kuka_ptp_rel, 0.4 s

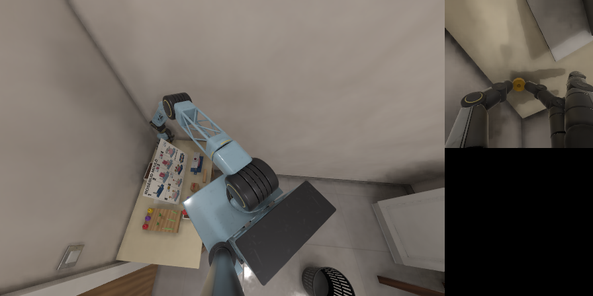R joints -2 88 17 56 -27 39 -81, 858 143 48, 0 1 -100, -26 97 1, 21, tips 0 -23 176, 30 106 172, 0 21 178, -30 105 172. Torso joints 846. Base. Camera -5 165 1181, 41 -29 -86, -58 -82 0

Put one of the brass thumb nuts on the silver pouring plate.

PTP_REL {A1 0.32, A2 -8.19, A3 0.64, A4 7.91, A5 0.25, A6 0.93, A7 0.55}
GRIP(6.4)
